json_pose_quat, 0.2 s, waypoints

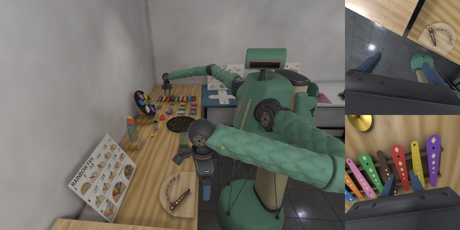R 591 -991 62, 0 0 -100, 97 -23 0, 38. L 556 613 383, 0 0 -100, 0 -100 0, 110. Base. Camera 668 1114 934, -5 -88 -47, -99 9 -7
{"right": {"position": [0.591, -0.991, 0.062], "rotation": [0.001, -0.784, -0.621, 0.000], "gripper": 0.038}, "left": {"position": [0.556, 0.613, 0.383], "rotation": [0.001, -1.000, 0.000, 0.001], "gripper": 0.110}, "base": [0.000, 0.000, 0.000]}

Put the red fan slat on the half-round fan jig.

{"right": {"position": [0.592, -0.988, 0.062]}, "left": {"rotation": [0.000, -1.000, 0.000, 0.000]}}
